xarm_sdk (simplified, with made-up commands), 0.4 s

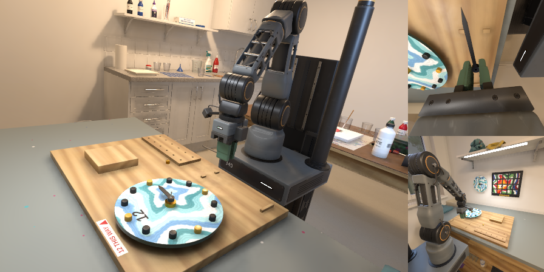R 348 72 109, 0 0 -100, -99 -16 0, 15. Base. Camera 858 517 393, -64 -69 -33, -75 65 12
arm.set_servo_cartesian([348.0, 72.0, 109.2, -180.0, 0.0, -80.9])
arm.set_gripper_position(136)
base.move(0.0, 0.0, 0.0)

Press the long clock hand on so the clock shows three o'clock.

arm.set_servo_cartesian([393.9, 82.6, 127.6, -180.4, 0.1, -63.7])
arm.set_gripper_position(0)
